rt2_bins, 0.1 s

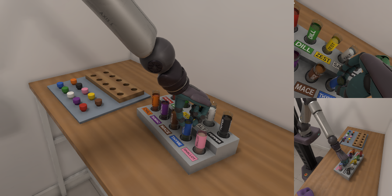R 593 -137 91, -1 0 -100, 95 -30 -1, 18, tips 15 30 125, 24 62 126, 6 63 125, -10 43 56, -22 41 51. Base. Camera 184 -438 435, 57 67 -48, 77 -64 2

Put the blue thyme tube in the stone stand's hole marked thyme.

0 128 128 130 128 128 128 244 127 118 130 130 133 130 128 131 130 128 128 128 128 128 128 128 128 128
